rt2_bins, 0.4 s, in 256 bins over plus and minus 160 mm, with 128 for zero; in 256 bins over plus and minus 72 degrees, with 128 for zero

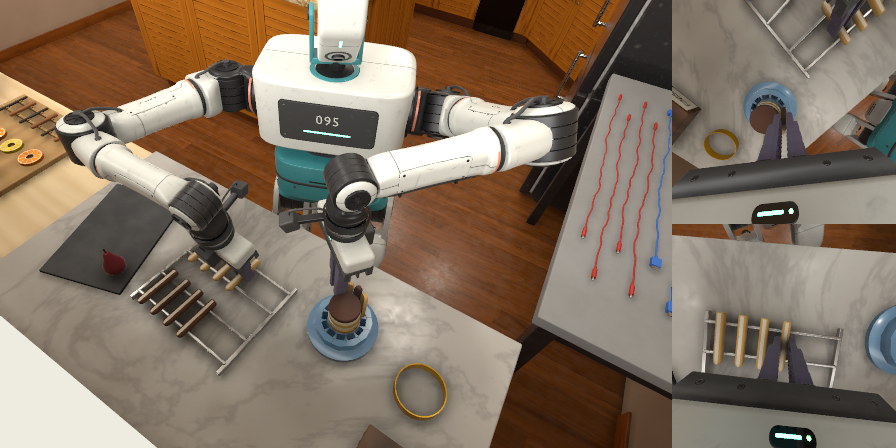R 397 -128 906, -18 10 -98, 47 88 0, 14. L 440 75 992, 0 -1 -100, -88 -48 0, 9. Base. Camera 812 98 1618, -63 -6 -77, -15 99 5

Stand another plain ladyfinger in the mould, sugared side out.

0 128 128 131 128 128 128 235 128 128 128 128 128 128 222 128 128 128
